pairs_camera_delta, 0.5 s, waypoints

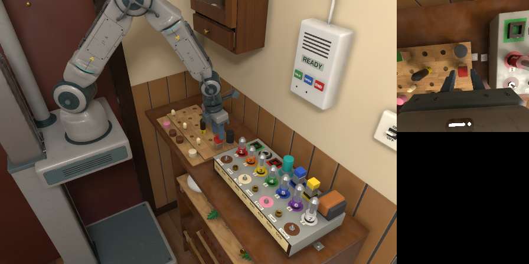R 76 5 1128, 17 74 65, 48 52 -71, 36. Base. Camera 776, -5 -79 -61

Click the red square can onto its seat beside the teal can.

position x=+3 y=+41 z=+30 | base forward=+0 left=+0 turn_left=+0.0
